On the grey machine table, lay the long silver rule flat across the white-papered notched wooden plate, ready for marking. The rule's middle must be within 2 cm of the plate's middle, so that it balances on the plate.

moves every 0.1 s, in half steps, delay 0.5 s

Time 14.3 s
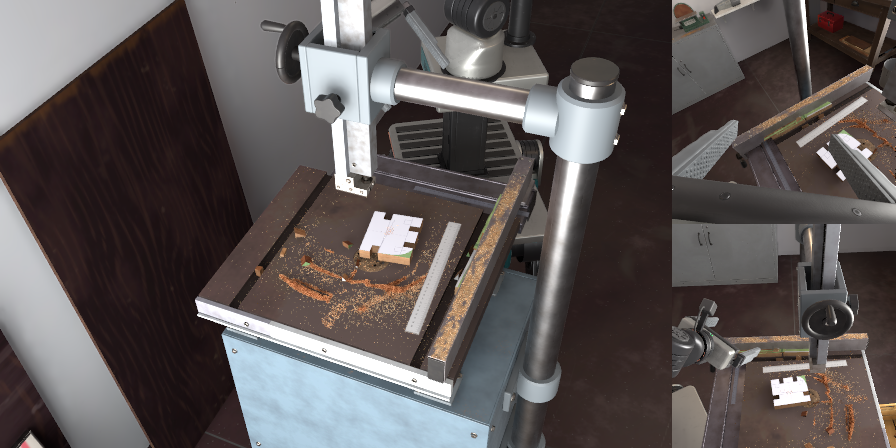C542 R522688552556564447419531451128e547614642

hold
R501506492501504502500
R502518479504508505488
R506536456507518510500
R509556434509526516482
R514574416511534519500
R516584409512538521482
R517588407510542520500
R518592408510544520483
R516592409506546518500
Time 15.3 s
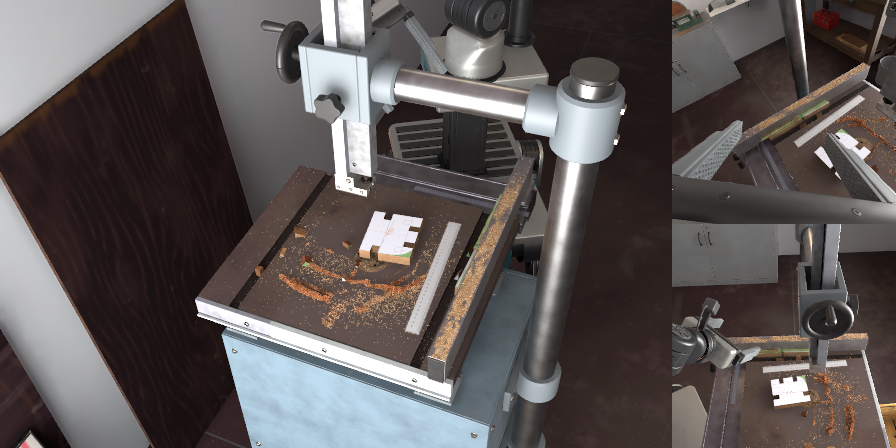C542 R522690550553565446417530454116e547614642

R517594411503546518482
R516594412500546517500
R516594412497546520495
R514596413494548519500
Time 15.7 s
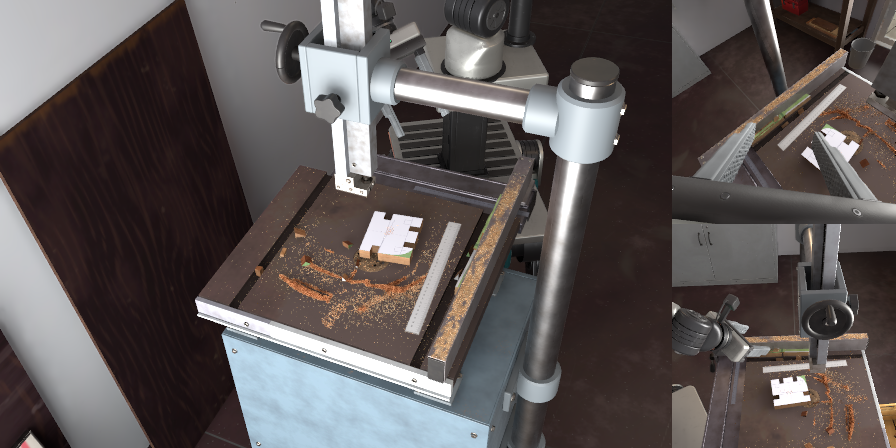C542 R524701537537573443407524471080e550614640

R512596415491548519500
R508596423488546518500
R503592429487544519500
R498580442488538518500
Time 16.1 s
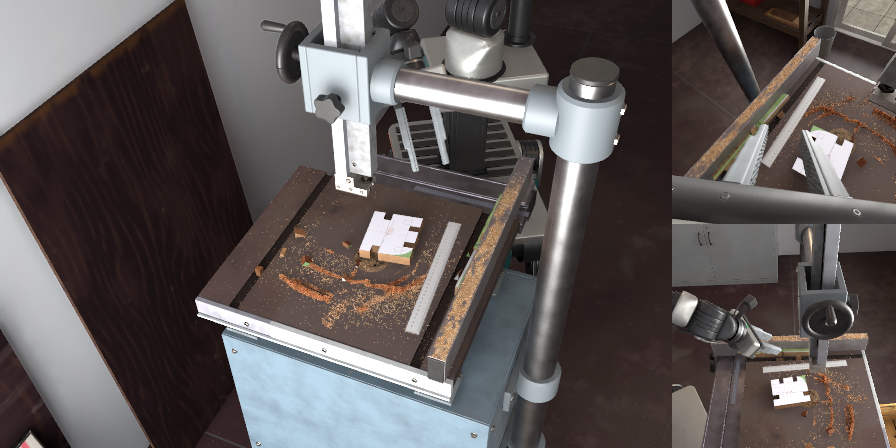C542 R527715523516577439401516494045e550615634

R496562456491528514500
R496542474494520509500
R496524488496510505500
R498510494
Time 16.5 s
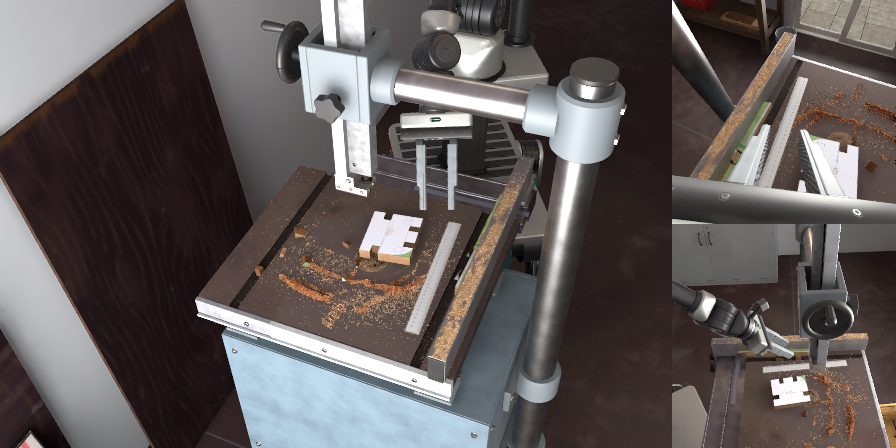C542 R528728512496577436401508515040e550619621

hold
hold
hold
R500502500
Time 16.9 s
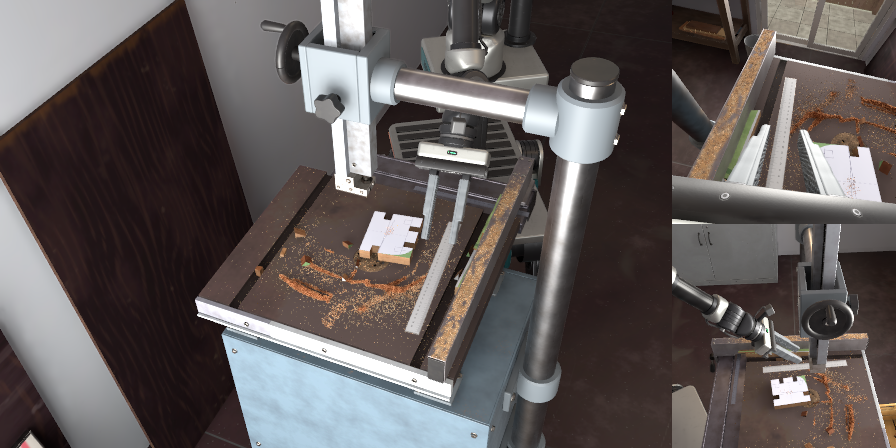C542 R528741502477572434406501534040e549625609

R498512494
R495524486
R492538479
R490548473
R490552473
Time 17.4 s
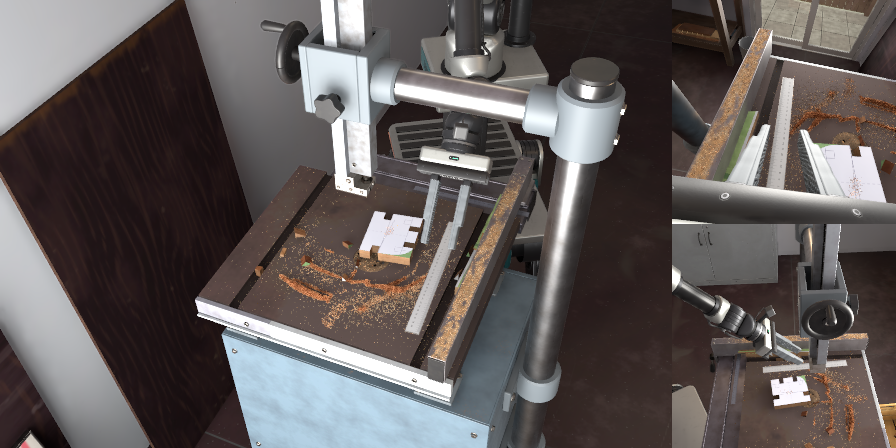C542 R528742502475571434407500536040e548626608

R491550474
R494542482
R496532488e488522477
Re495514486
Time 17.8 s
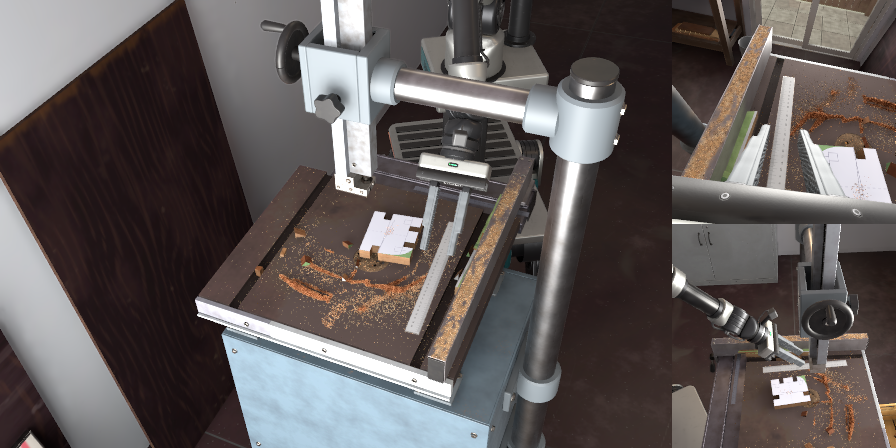C542 R527744500474571434407500536040e547628605

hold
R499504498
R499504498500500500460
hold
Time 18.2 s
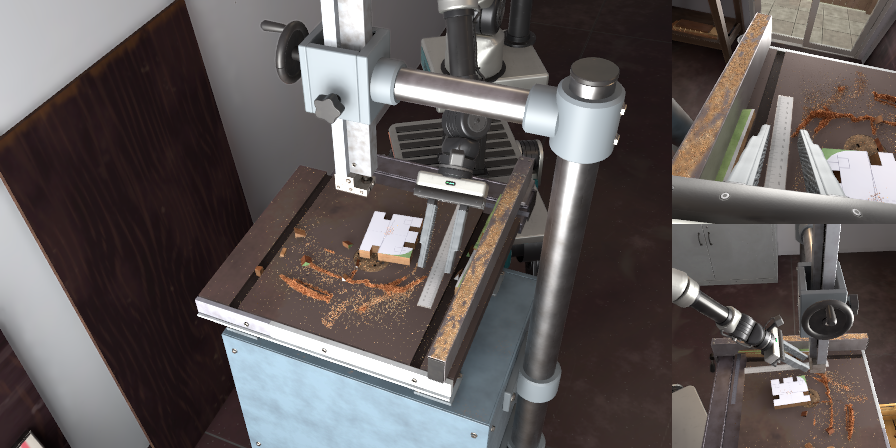C542 R526753496475571434407500536040e543634599

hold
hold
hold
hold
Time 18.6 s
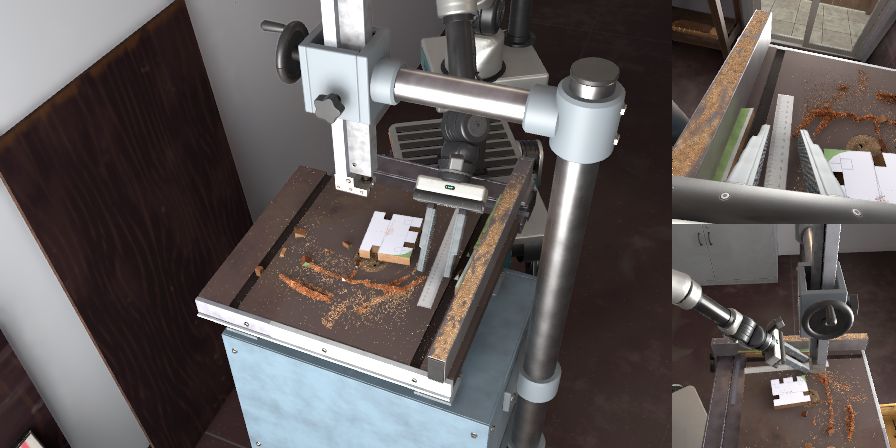C542 R526754496474571434407500536040e542635598

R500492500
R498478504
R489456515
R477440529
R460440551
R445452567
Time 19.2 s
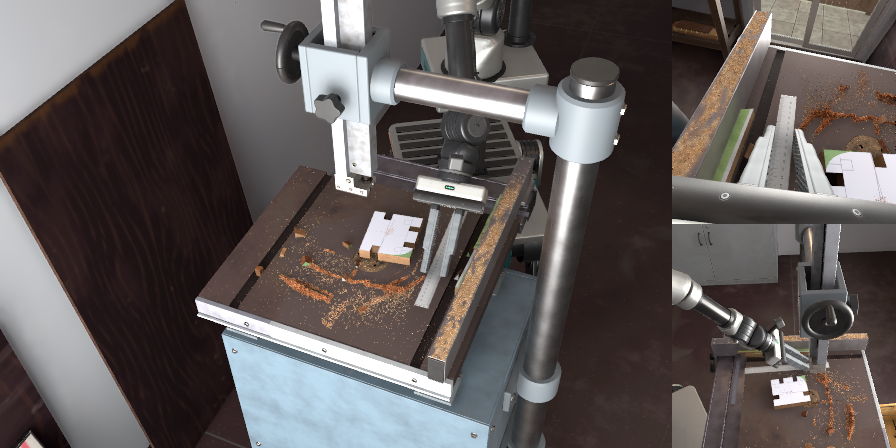C542 R526754495474570434407500536026e542635598

R435470581
R430482587
R433496585
R437504577
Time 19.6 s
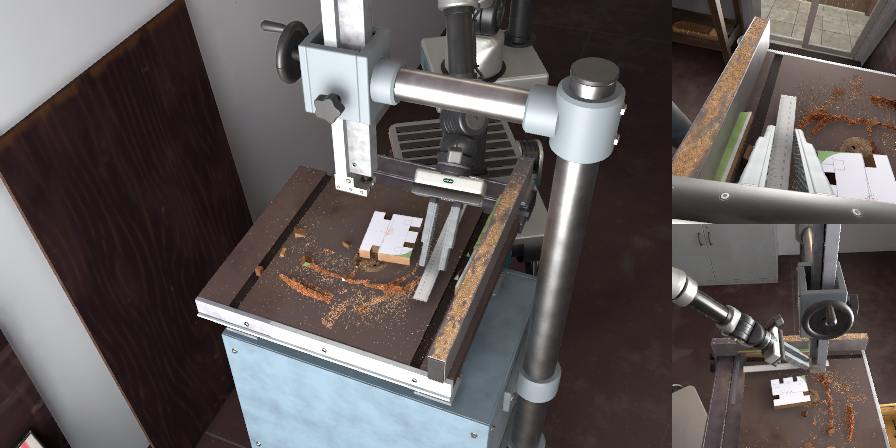C542 R524749497474570434407500536026e544632601

R450514561
R466518542
R482516523
hold
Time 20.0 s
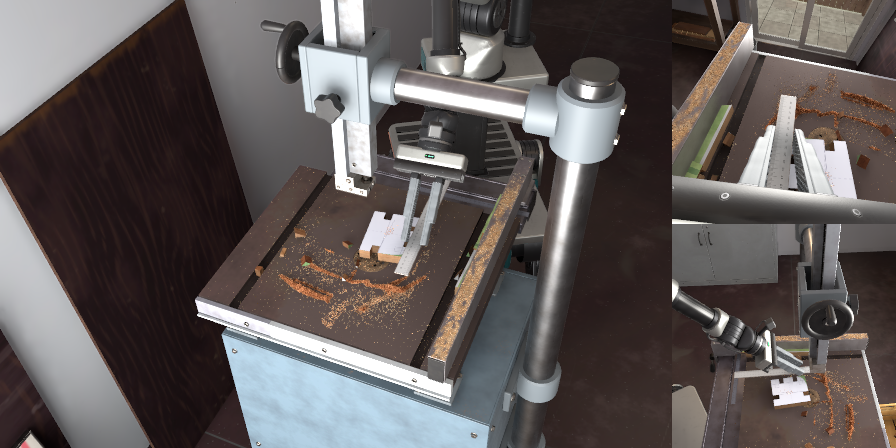C542 R516743508474570434407500536026e539626612

hold
hold
hold
R495500486
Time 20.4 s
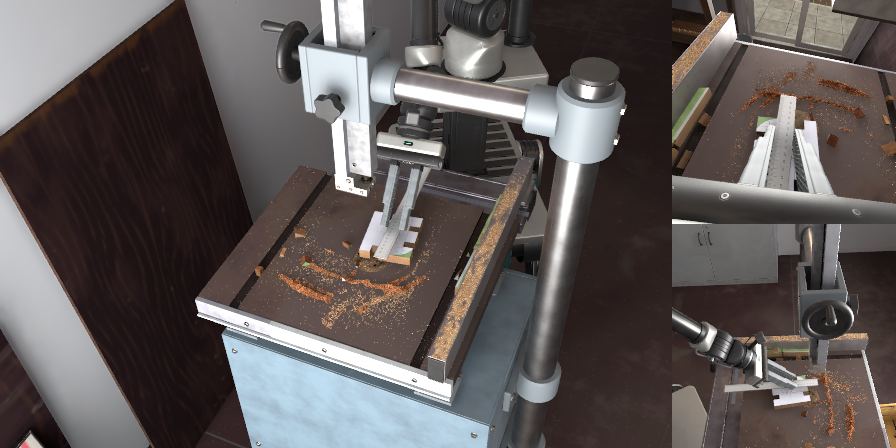C542 R507744518474570434407500536026e532625620

R489500471
R481502450
R474504437
R474506433
R474510437
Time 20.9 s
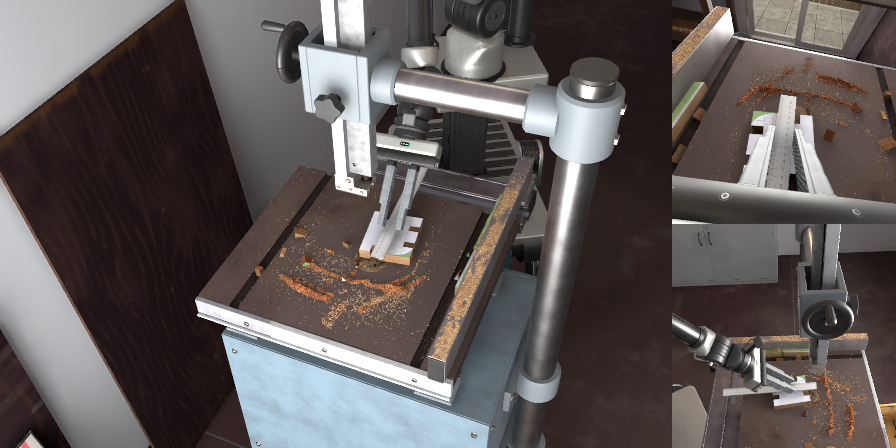C542 R507746519474571434407500536026e530626620

R480512452
R488514469
R493514483
R498512494
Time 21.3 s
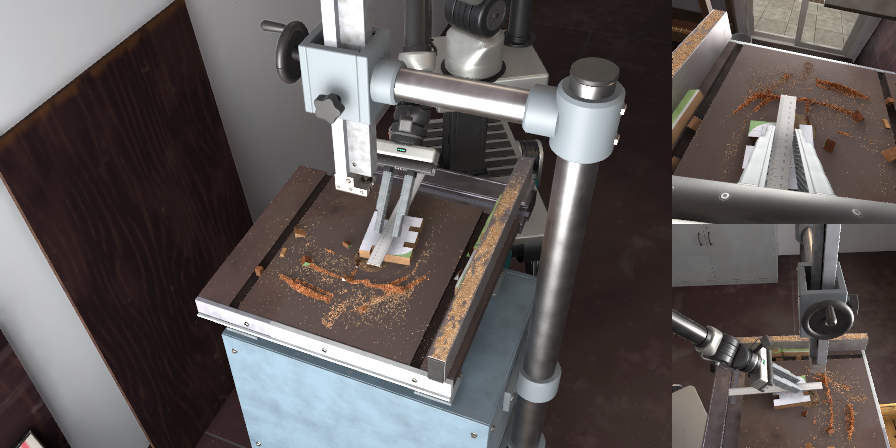C542 R504746514475571434407500536026e530628616

R499508496
hold
R500502500
hold
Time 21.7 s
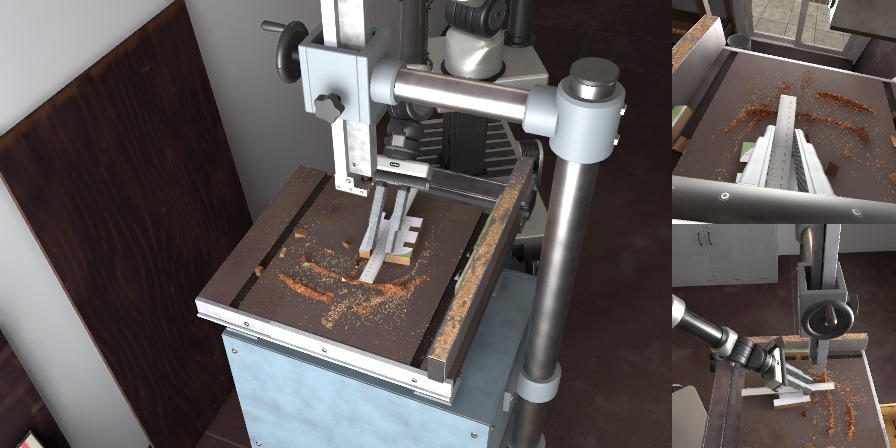C542 R501747506474571434407500536026e529632610

hold
R500502500500500500515
hold
hold
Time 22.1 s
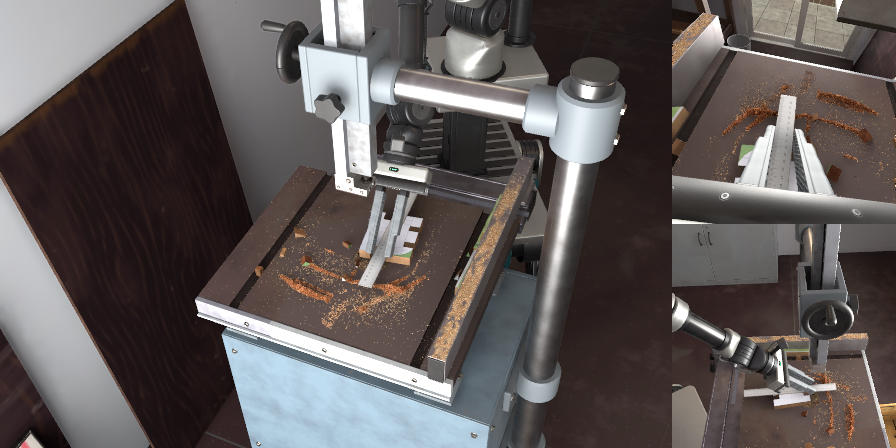C542 R500749505474571434407500536026e528633609

hold
R500496500
R502480503
R503458508500500500521
R507428517
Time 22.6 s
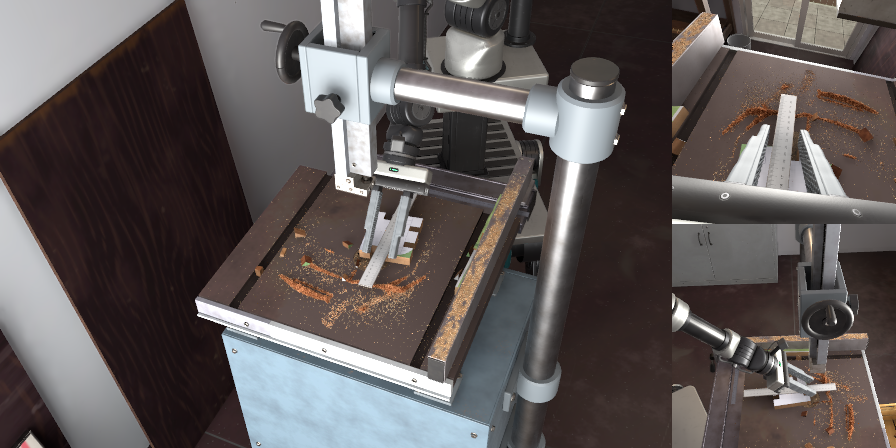C542 R500749505475571434407500536041e528633609

R509408526500500500509
R511408532
R512420531
R508448521
hold
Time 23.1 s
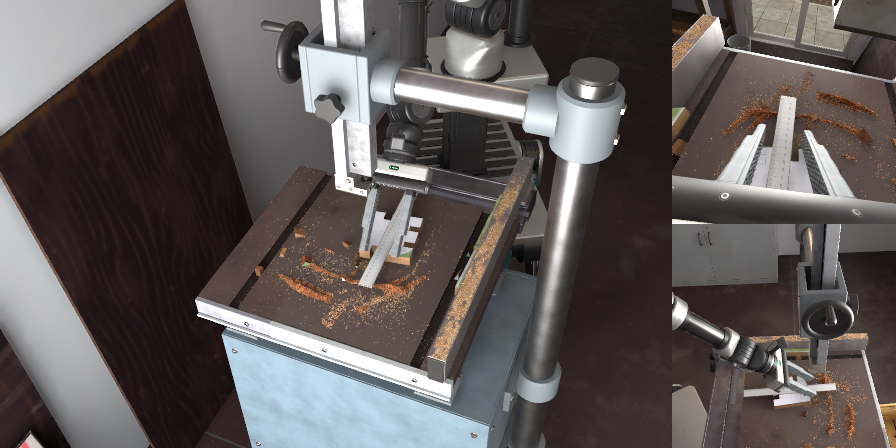C542 R501747505475571434407500536061e529632610

hold
R501496502
hold
hold
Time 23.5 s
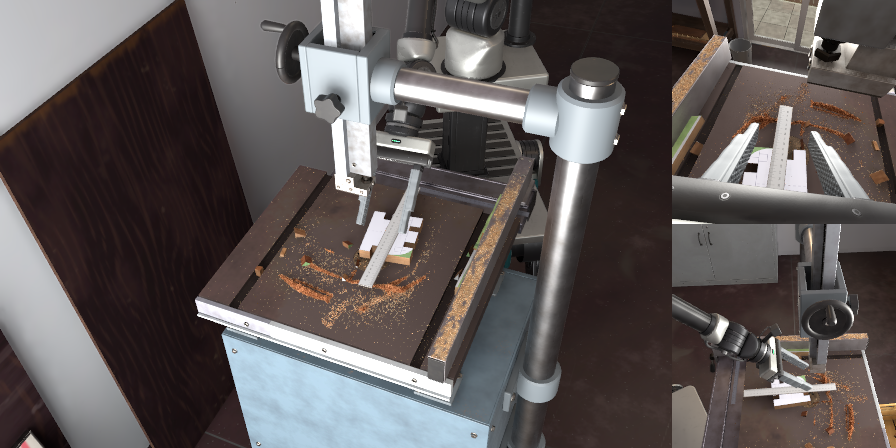C542 R502735508474570434407500536070e538624618

hold
hold
hold
hold
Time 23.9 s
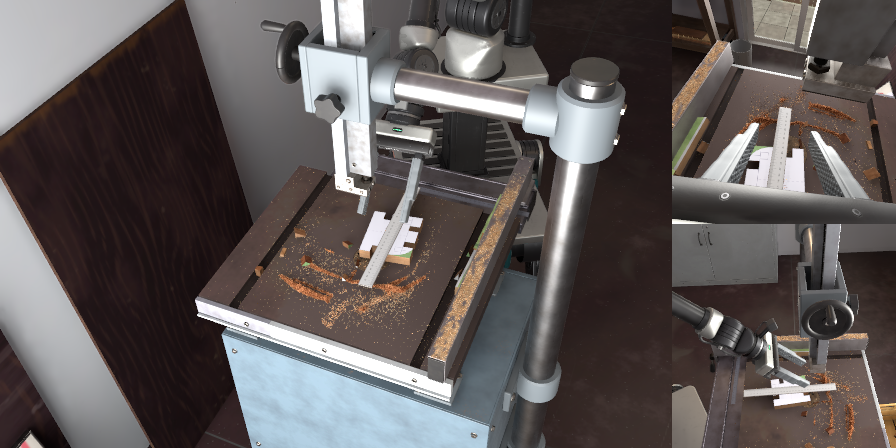C542 R503731510475571434407500536070e541622620

hold
hold
hold
hold
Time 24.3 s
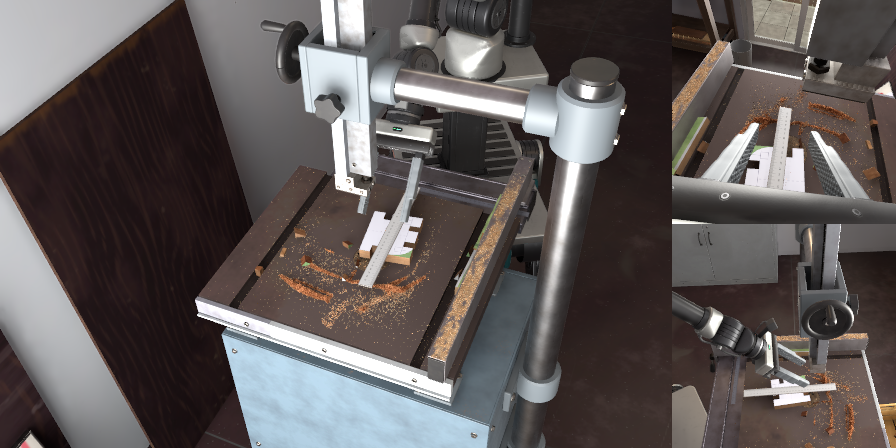C542 R503730511475571434407500536070e542622620

hold
hold
hold
hold
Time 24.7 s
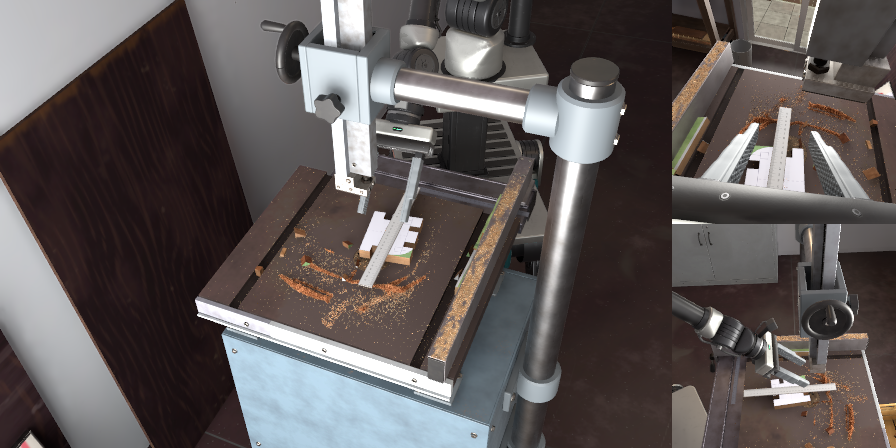C542 R503730511475571434407500536070e542622620

done
